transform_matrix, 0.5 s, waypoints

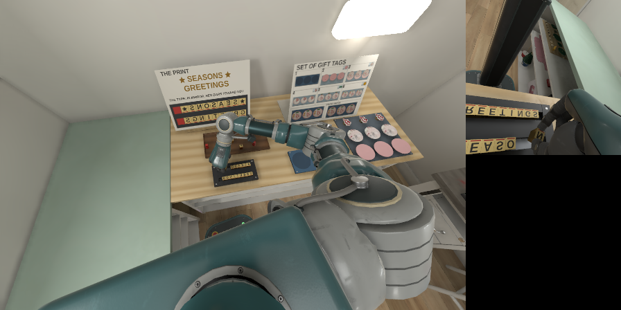R 367 -76 859, 0 -1 -100, -77 64 -1, 4, tips 15 32 124, 16 58 125, 7 45 64, -10 42 56, -22 41 52. Base. Head -20 64. Camera 112 -25 1521, 41 -15 -90, -34 -94 0
matrix: -0.641 -0.767 0.005 0.367 -0.767 0.641 -0.011 -0.076 0.006 -0.011 -1.000 0.859; gripper: 0.004; thumb: 0.015 0.032 0.124; index: 0.016 0.058 0.125; middle: 0.007 0.045 0.064; ring: -0.010 0.042 0.056; little: -0.022 0.041 0.052
base: 0.000 0.000 0.000
head: -0.350 1.118

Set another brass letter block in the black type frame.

matrix: -0.208 -0.978 0.004 0.371 -0.978 0.208 -0.017 -0.092 0.016 -0.007 -1.000 0.857; gripper: 0.000; thumb: 0.016 0.044 0.120; index: 0.018 0.047 0.122; middle: 0.007 0.045 0.062; little: -0.021 0.041 0.051
